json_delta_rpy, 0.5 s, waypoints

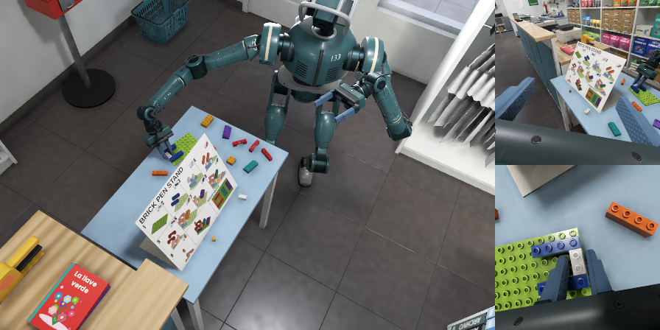R 488 -571 27, 30 39 -87, 79 -61 0, 24. L 446 32 402, 63 -75 -20, -77 -56 -31, 110. Base. Camera 1392 -167 1447, -54 -4 -84, -15 99 5

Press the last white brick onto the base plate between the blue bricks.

{"right": {"position": {"x": -3.0, "y": 8.5, "z": 46.2}, "rotation": {"roll": -1.0, "pitch": 1.3, "yaw": 2.0}}, "left": {"position": {"x": -0.1, "y": 0.0, "z": -0.2}}, "base": {"forward": -0.1, "left": -0.1, "turn_left": 0.0}}
